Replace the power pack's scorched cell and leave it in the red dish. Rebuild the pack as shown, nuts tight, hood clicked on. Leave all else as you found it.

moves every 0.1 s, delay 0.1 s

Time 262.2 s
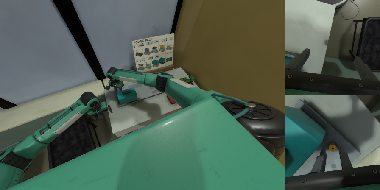C557 R448675379500600500404500530031e534606346 L430665318500600499408500460110e370615248

hold
hold
R501505500
R500512500
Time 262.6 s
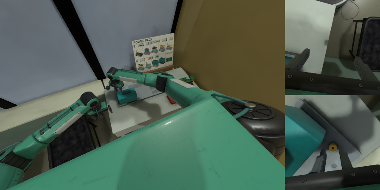C557 R448676379500600500404500530031e534607346 L430665318500600499408500460110e370615248

R500515500500501500500
R501514500
R501508499500500500500
hold
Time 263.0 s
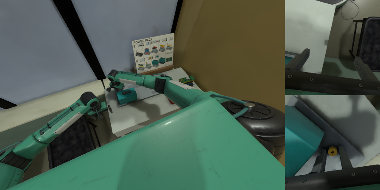C557 R448682379500600500405500530031e532609344 L430665318500600499408500460110e370615248

hold
hold
R501499500500500500469
hold
hold
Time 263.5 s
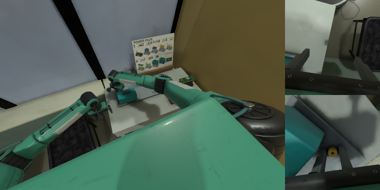C557 R448682379500600500405500530020e532609344 L430665318500600499408500460110e370615248

hold
R501497499
R503488499
R507476501500498500500
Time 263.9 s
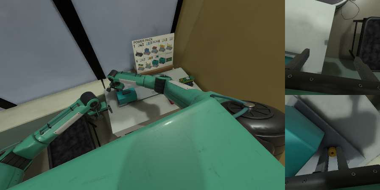C557 R448680379500600500405500530020e533608344 L430665318500600499408500460110e370615248

R520465503500495500500
R533459505500491500500e537485517
R546461508500488500500e546483517
R553466510499485500500e551484513
